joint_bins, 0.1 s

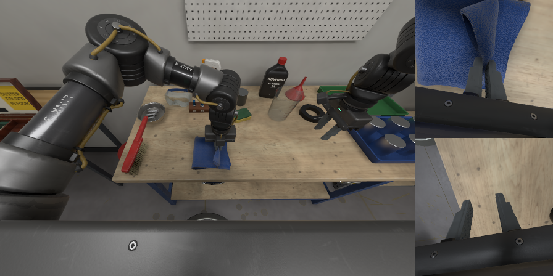R joints 133 57 -127 124 -78 18 -122, 419 -401 1082, 0 0 -100, 100 5 0, 35. L joints 102 -9 -110 97 -67 10 15, 433 -48 958, -1 0 -100, -1 -100 0, 7. Torso joints 775. Base. Head 0 54. Camera 123 -1 1460, 58 0 -81, 0 -100 0

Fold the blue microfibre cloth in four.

128 128 128 128 128 128 128 82 125 127 126 125 129 126 127 0 128 128 128 128 128 128
